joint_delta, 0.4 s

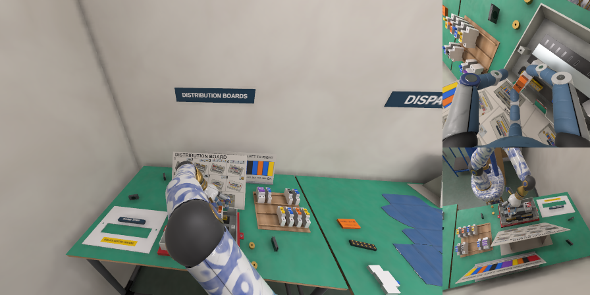R joints -69 40 -44 88 -2 77 -61, 456 187 148, 1 -54 -84, 1 84 -54, 41, tips 0 -24 144, 28 12 146, -28 12 146. Torso joints 522. Base. Camera 30 158 720, 86 6 -51, 7 -100 0

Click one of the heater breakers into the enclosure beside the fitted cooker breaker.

R462560550386540591587485t500500500i490498497m511497497
